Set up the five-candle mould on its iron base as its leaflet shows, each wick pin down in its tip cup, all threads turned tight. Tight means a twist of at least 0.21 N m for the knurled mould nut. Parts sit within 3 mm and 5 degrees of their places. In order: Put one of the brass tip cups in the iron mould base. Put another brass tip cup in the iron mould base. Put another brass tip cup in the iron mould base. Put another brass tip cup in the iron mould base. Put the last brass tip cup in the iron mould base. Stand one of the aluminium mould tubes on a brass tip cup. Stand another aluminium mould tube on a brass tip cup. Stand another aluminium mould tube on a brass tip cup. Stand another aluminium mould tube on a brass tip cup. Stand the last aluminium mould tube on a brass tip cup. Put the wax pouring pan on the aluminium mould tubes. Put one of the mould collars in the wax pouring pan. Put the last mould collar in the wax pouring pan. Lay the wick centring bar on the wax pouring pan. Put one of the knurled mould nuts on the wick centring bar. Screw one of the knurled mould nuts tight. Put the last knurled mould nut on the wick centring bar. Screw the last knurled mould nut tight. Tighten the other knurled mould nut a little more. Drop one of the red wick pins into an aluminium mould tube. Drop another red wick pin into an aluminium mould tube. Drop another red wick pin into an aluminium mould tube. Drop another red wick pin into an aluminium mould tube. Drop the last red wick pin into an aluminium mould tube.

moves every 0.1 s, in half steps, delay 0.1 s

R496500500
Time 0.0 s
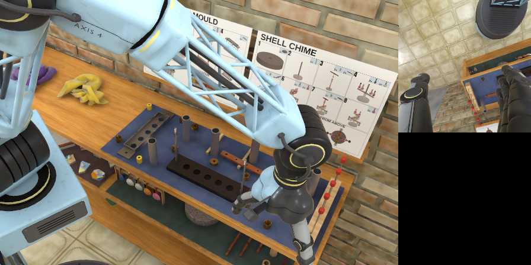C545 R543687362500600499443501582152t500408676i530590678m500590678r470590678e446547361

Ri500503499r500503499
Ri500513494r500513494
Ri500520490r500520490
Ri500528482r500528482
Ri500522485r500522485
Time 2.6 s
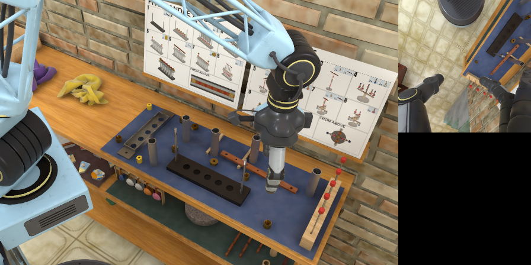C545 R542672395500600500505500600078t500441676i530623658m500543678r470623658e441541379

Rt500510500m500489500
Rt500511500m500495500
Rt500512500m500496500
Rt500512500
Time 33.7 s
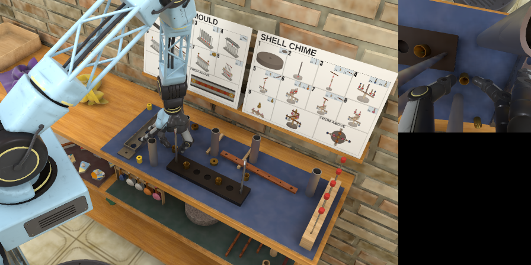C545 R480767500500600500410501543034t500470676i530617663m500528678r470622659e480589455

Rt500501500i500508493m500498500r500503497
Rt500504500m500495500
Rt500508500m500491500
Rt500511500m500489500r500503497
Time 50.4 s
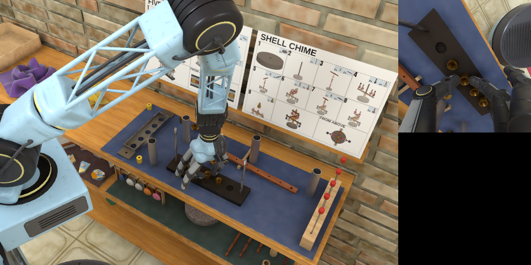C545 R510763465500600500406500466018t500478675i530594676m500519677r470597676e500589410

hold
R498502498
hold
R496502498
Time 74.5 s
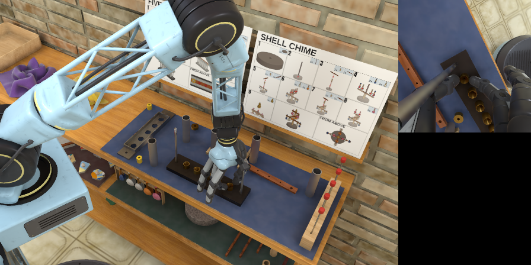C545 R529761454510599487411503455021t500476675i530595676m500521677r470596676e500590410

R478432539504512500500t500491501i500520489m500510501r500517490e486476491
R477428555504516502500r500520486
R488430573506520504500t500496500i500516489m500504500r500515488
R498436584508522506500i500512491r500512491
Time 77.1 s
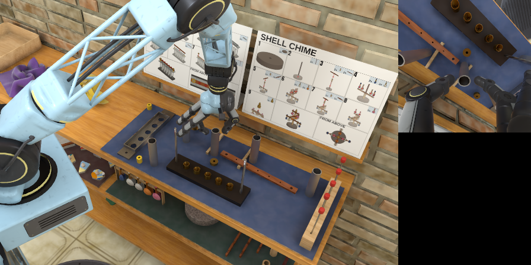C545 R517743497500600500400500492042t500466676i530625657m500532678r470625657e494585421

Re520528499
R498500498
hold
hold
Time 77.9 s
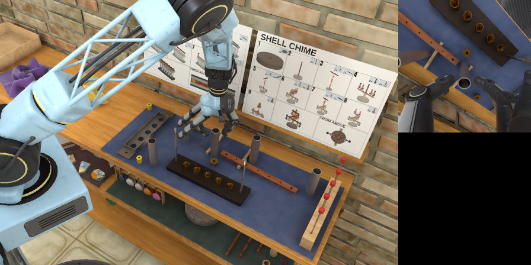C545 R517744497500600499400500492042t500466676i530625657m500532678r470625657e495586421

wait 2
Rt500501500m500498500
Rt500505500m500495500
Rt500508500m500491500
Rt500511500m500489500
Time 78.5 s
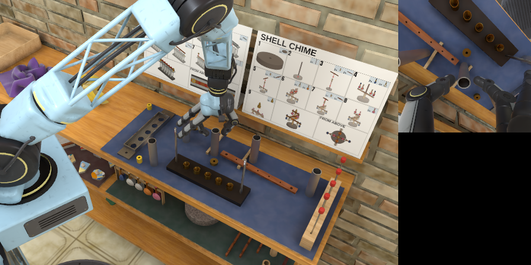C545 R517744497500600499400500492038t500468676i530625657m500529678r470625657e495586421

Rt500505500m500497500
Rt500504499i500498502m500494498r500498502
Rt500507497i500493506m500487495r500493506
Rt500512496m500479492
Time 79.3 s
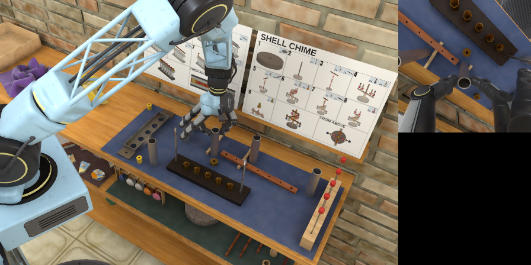C545 R517743497500600499400500492024t500475675i530615665m500522677r470615665e495586421

R520452493500502500500i500492505r500492505
R531444476i500493504r500493505
R536446456500504502500i500497502r500496503
R526458429i500495502r500496502
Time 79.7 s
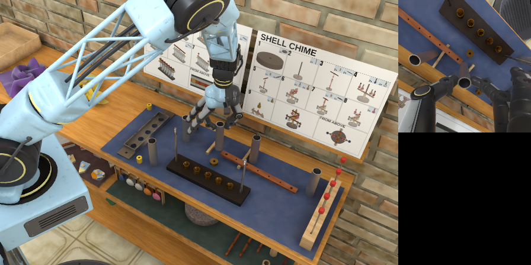C545 R521735496500600499400500493024t500475675i530606671m500522678r470607671e493582416

R509472409i500495503r500501499
R491488396500498500500i500496502
R481498393i500496502
R477508399500498498500
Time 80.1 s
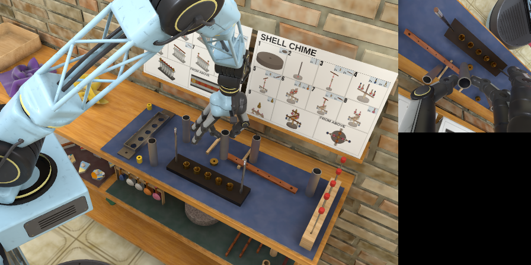C545 R524729479500600500400500494024t500475675i530601674m500522678r470601674e490575402

R478516413500498498500
R481520441i500497501
R488522465
R495516486
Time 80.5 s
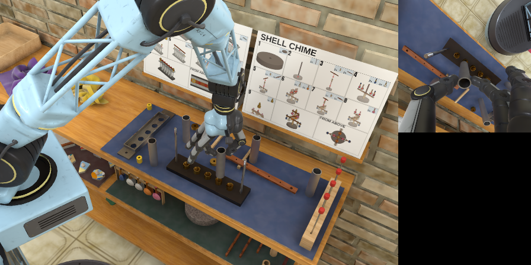C545 R520731461501600500400501492024t500475675i530598675m500522678r470602674e486570393

R496510494i500498501
hold
hold
R498500502500498500500
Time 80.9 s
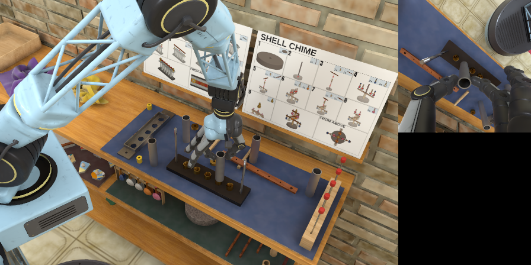C545 R520734459500600500400500492024t500475675i530595676m500522678r470602674e487571393

hold
R498500500
hold
hold
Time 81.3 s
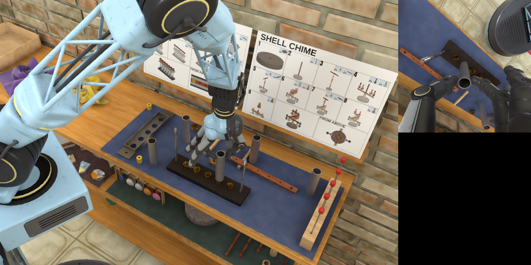C545 R520734459500600500400500492024t500475675i530595676m500522678r470602674e487571393

hold
R498502500500500502500
R498504500
R500508498502500504500
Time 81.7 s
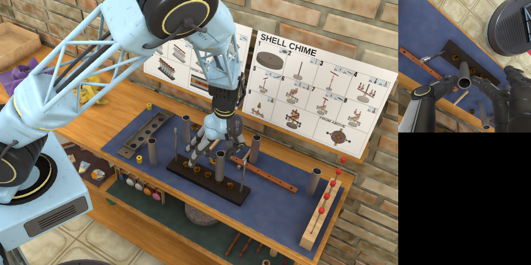C545 R520734459499600500400499491024t500475675i530595676m500522678r470602674e487571393

R498510498
R498512498
R498512500
R498512500
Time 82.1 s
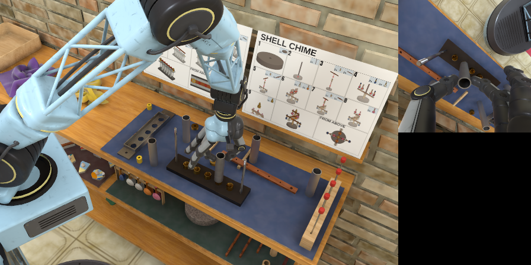C545 R520736459498600501400498491024t500475675i530595676m500522678r470602674e489573392

R498512500
R498512500
R498512500
R498512500
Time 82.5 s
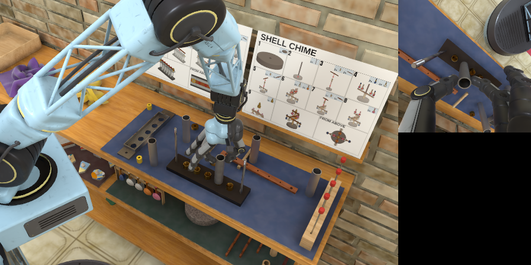C545 R520738459498600501400498492024t500475675i530595676m500522678r470602674e490575393

R498510498
R498506498
hold
R498502500
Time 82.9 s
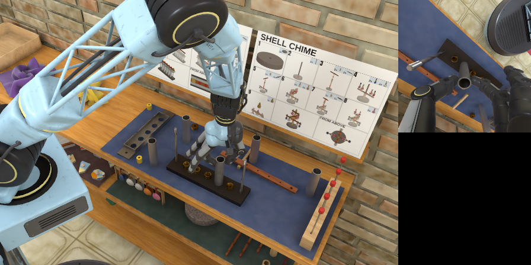C545 R520740459498600501400498491024t500475675i530595676m500522678r470602674e491576394

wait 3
Rt500506498m500490497r500503498
R498504498t500501500m500499500r500501500
R498502498t500499500m500501500
R498500500t500499500
R498494500t500499500m500500499
R496482500500502500500t500498500i500502499m500501500
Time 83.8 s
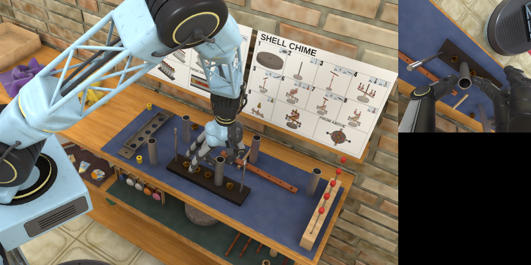C545 R520740459498600501400498492027t500474676i530595676m500524678r470602674e491576394

R496460498500504500500t500494500i500507497m500505500r500505497
R500442500500506498500t500491500i500517491m500508500r500513491
R512432501500510498500t500493500i500518489m500507500r500516488
R530432500500516498500t500496500i500515490m500504500r500514489
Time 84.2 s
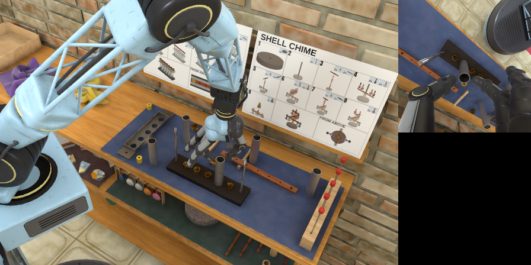C545 R520734459498600501400498493033t500471676i530599675m500527678r470605672e487571392

R558448501500520498500t500499500i500512491r500511491
R582470500500520496500i500511491r500507494
R600494501500518496500i500508493r500505496e548550506
R606510499498516496500e561562509
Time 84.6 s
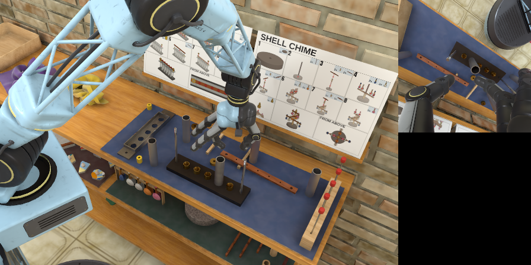C545 R531722459501600501400500507043t500466676i530619662m500532678r470622659e484568389

R608518495498516496500i500503498
R606520493500514494500
R606522491500512494500
R605522487500512494500
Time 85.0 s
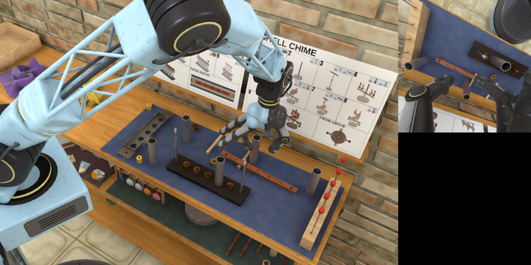C545 R554724459502600500402502518043t500466676i530625656m500532678r470625657e493578389

R605524483498510494500
R603524481498510492500
R603524477498510492500
R601522475500508494500
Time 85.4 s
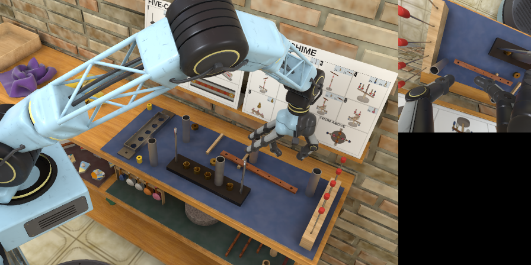C545 R576729457505600498403505525043t500466676i530625657m500532678r470625657e502590391

R585524476500506494500
R563526481500506494500
R536522490
R516516497
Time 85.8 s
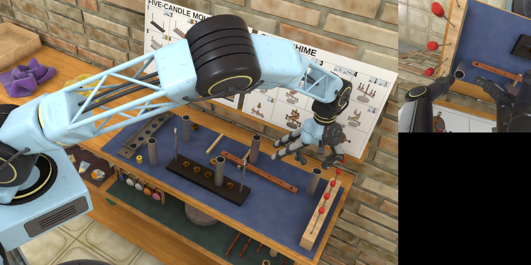C545 R595733452507600497405508531043t500466676i530625657m500532678r470625657e508601392

hold
R498502500
hold
hold
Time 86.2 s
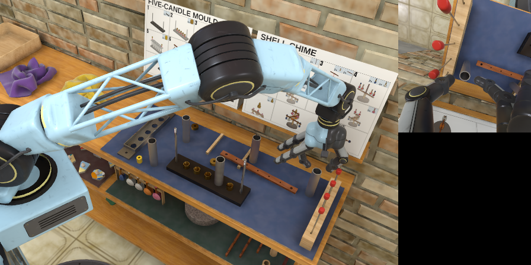C545 R597735452508600497405509531043t500466676i530625657m500532678r470625657e509603392

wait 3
R498504498
R498510500
R498520500
R500528500
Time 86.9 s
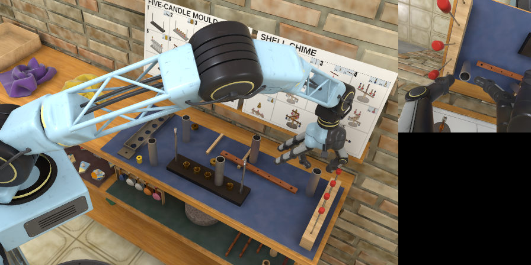C545 R597736452509600497405509531043t500466676i530625657m500532678r470625657e510604392

R500532500498500500500
R498530500
R496524500500500500500
R496516500
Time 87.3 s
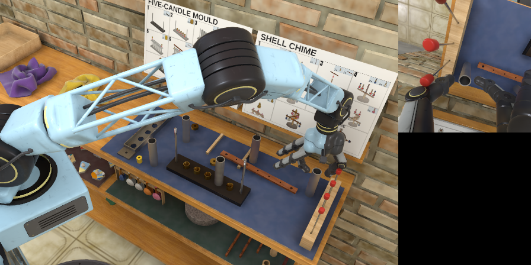C545 R597742452508600496405509531043t500466676i530625657m500532678r470625657e511608394

hold
hold
hold
hold
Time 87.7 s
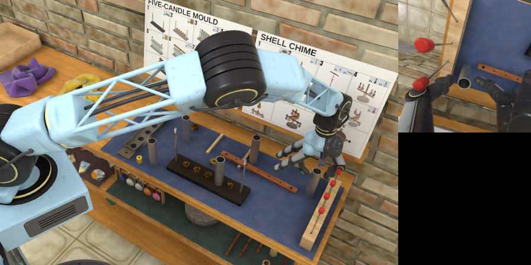C545 R597745452508600497405509531043t500466676i530625657m500532678r470625657e512609394

hold
hold
hold
hold
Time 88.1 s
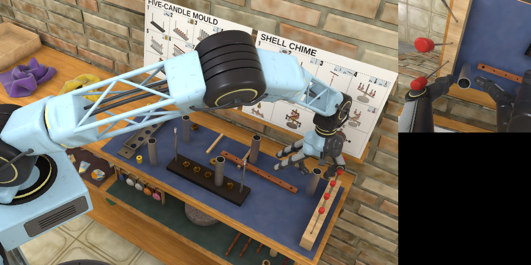C545 R597744452508600497405509531043t500466676i530625657m500532678r470625657e512609394

Rt500503500m500497500
Rt500507500m500493500
Rt500510500m500490500
Rt500512500m500489500
Rt500502500m500498500
Rt500505498i500498502m500492497r500497502
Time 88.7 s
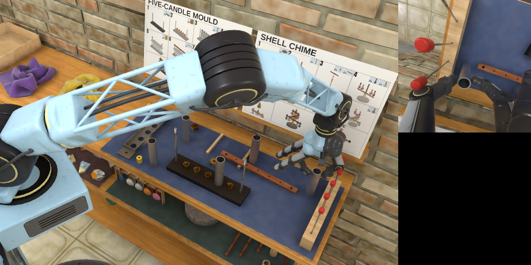C545 R597744452508600497405509531027t500473676i530625657m500524678r470625657e512609394

Rt500509496i500494505m500483493r500493506
Rt500512495i500492507m500480492r500493506
R498496500i500492507r500492506
R498488500t500512496i500492506m500480493r500492506
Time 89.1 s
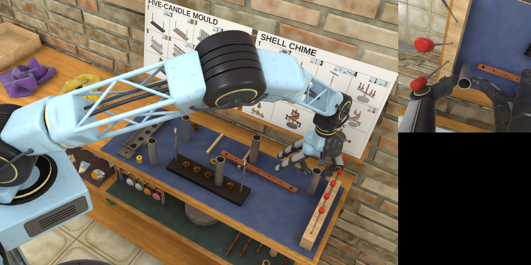C545 R597745452508600497405509531024t500475675i530620661m500523677r470620661e512609394

R492476502500502500500i500492506r500492506e504512506
R482464505500504500500i500492505r500492505
R462456510500510500500i500492505r500492505
R441454515498516500500r500492505
